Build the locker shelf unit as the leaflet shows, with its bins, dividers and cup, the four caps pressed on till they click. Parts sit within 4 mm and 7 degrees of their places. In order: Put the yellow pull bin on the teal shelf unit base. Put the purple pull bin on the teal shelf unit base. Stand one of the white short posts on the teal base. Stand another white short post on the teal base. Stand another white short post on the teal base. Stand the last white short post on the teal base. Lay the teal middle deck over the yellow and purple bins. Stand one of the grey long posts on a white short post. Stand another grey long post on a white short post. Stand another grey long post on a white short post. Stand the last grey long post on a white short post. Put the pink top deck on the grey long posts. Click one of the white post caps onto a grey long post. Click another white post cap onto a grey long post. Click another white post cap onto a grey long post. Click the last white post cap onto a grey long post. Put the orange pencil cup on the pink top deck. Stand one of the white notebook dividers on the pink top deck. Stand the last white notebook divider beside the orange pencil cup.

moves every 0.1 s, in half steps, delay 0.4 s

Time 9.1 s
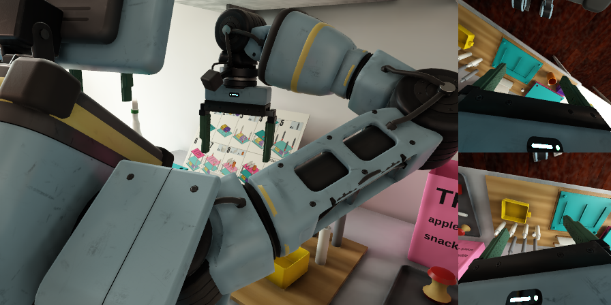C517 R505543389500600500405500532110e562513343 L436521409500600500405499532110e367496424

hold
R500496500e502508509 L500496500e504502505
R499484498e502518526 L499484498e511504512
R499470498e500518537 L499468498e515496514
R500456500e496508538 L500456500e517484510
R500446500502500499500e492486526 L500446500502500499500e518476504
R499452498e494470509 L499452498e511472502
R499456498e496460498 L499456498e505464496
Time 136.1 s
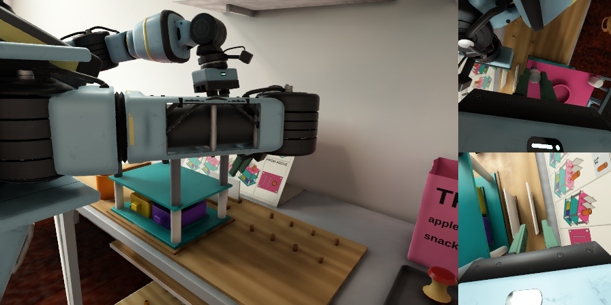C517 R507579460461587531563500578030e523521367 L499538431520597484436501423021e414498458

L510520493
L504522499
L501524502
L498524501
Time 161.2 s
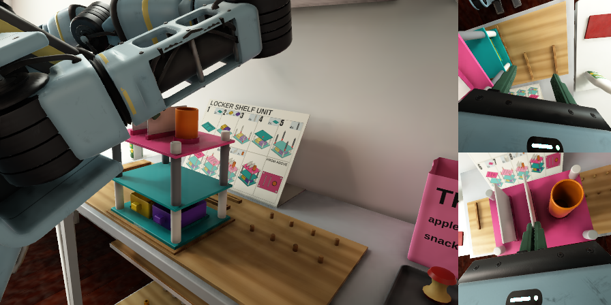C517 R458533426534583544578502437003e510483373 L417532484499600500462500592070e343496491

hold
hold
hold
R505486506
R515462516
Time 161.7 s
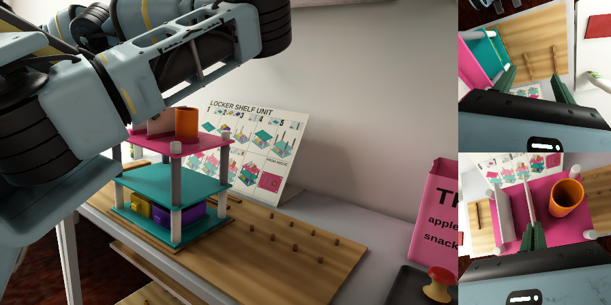C517 R458533426535583545578502437006e510483374 L417532484499600500462500592070e343496491

R518446517497500502500
R513444508494500505500
R526454488490500507500
R553470460484500512500
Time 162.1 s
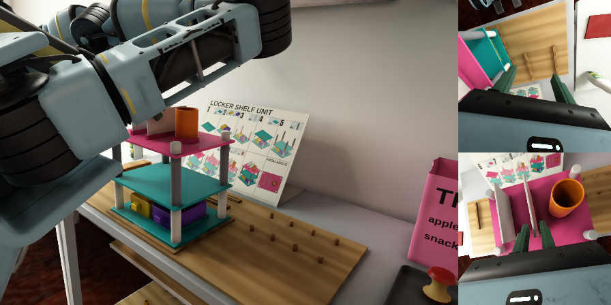C517 R458533427534583545578501437022e510483373 L417532484499600500462500592070e343496491

R579486438482500516540
R597494427482500516540e557536392
R603500420478500517540
R603502417474502519527
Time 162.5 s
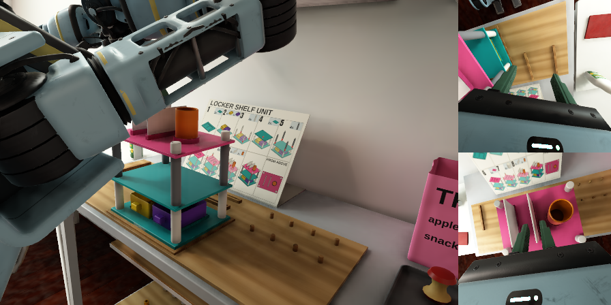C517 R463522428532585541578501437022e512480368 L417532484499600500462500592070e343496491

R603504417474502519500e526536388
R603506417474500519500e514528392
R594516422476500518500e507530412
R582532433478500517500
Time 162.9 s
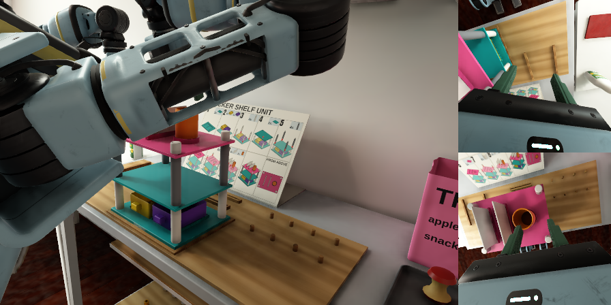C517 R479520415523592530578501437051e524488347 L417532484499600500462500592070e343497491

R558544451481500514500
R532550473486502511500
R513540488492502506500
R505518496496500501500
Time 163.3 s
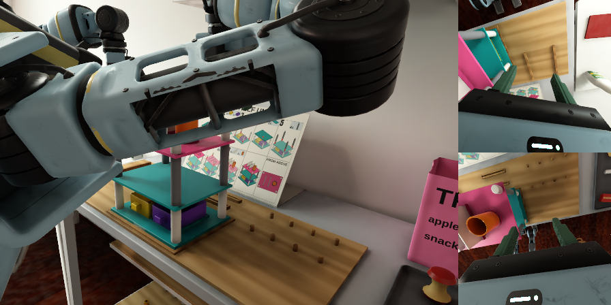C517 R504522395508599510577500437071e527496324 L417532484499600500462500592070e343496491

R500504500
R498500501500500500500
hold
hold
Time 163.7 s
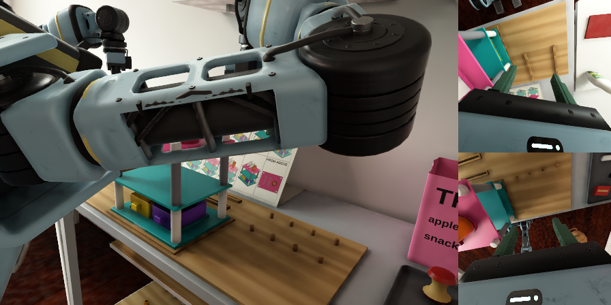C517 R512531388499600500577501436071e528502318 L417532484499600500462500592070e343496491

hold
hold
hold
hold
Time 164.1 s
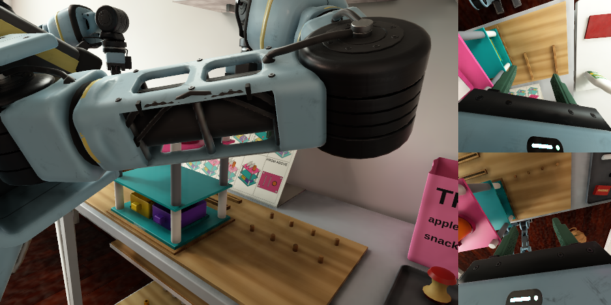C517 R512531388499600499577500436071e528503318 L417532484499600500462500592070e343496491

hold
hold
hold
hold
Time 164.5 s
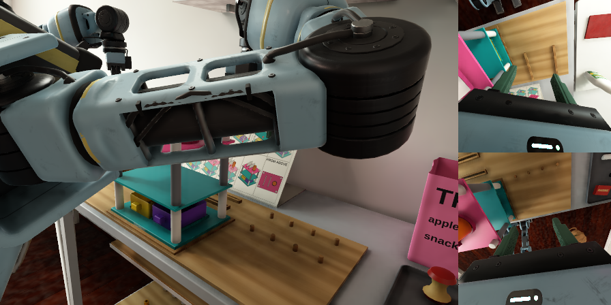C517 R512531388499600499577500436071e528503318 L417532484499600500462500592070e343496491

hold
hold
hold
hold
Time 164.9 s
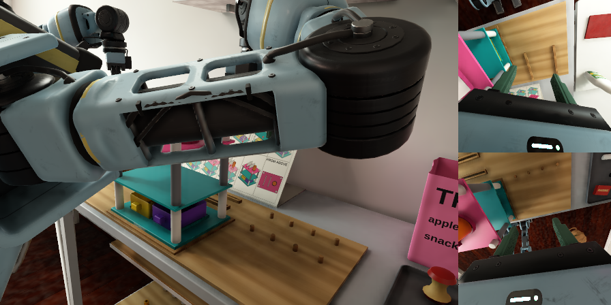C517 R512531388499600499577500436071e528503318 L417532484499600500462500592070e343496491

done
